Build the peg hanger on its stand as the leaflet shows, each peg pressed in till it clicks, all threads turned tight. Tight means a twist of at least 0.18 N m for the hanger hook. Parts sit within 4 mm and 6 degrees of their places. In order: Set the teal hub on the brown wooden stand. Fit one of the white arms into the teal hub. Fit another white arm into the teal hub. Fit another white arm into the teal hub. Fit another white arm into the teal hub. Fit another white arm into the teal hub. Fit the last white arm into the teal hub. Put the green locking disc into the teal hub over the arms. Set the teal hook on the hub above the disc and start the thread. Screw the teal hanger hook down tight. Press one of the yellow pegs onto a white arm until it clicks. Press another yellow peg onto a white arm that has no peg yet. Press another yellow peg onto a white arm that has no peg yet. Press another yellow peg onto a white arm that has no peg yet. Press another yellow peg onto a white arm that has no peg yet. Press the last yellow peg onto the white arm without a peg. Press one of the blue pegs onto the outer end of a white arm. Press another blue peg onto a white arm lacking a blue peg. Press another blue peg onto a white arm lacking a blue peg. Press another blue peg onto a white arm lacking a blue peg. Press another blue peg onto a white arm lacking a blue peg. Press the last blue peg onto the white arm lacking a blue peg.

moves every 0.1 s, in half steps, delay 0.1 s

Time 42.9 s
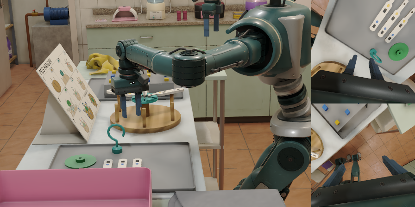C519 R559613799499600499543501590110e633548809 L479649641500600500405500470036e526594581

L511516372500532500500
L512518373500530500500
L510528382500528500500
Re498500501 L509542394500524500500e558504477
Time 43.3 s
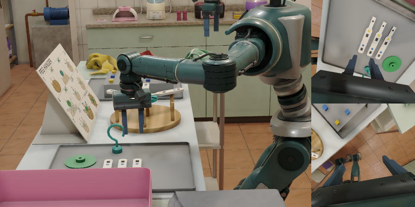C519 R559613799499600499543501590110e633548809 L481654614500600501400500492036e544594572

L507558426498518501500
L502566457498512501500
L502558480
L500540493
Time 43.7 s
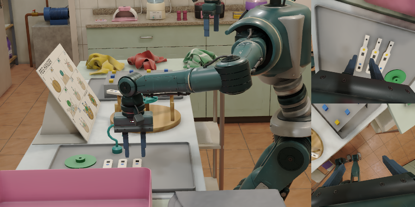C519 R559613799499600499543501590110e633548809 L482666602500600500400500501036e549595570

L500520500500500500500
hold
hold
hold
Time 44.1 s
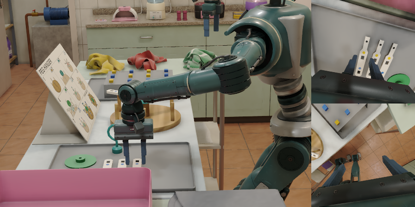C519 R559613799499600499543501590110e633548809 L482669602500600500400500501036e548595570

L500508500
L502520499
L502530499
L500534500
